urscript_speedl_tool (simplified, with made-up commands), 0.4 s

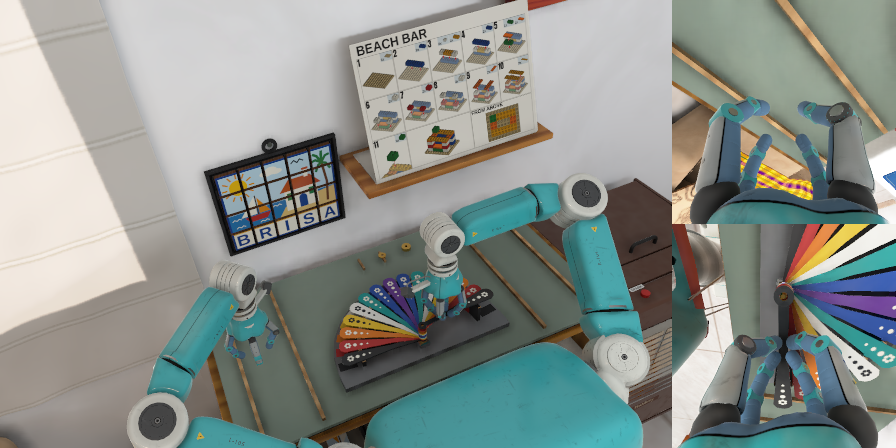R 130 966 819, 2 100 -6, 29 5 96, 11, tips 0 -12 122, 13 0 122, 0 12 122, -14 0 122. L -280 976 760, 0 100 0, 94 0 34, 45, tips 0 29 123, 30 0 123, 0 -29 123, -29 0 123. Base. Camera 1061, -7 64 76, 99 11 0

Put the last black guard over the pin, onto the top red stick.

right: speedl(in_tool([0.001, 0.001, 0.021, 0.00, 0.00, 0.00]), a=5)
right: rq_move(255)
right: set_thumb([0.000, 0.000, 0.000])
right: set_index([0.000, 0.000, 0.000])
right: set_middle([0.000, 0.000, 0.000])
right: set_ring([0.000, 0.000, 0.000])
left: speedl(in_tool([0.000, 0.000, 0.000, 0.00, 0.00, 0.00]), a=5)
left: rq_move(164)
left: set_thumb([0.000, 0.000, 0.000])
left: set_index([0.000, 0.000, 0.000])
left: set_middle([0.000, 0.000, 0.000])
left: set_ring([0.000, 0.000, 0.000])
set_base([0.000, 0.000, 0.000])
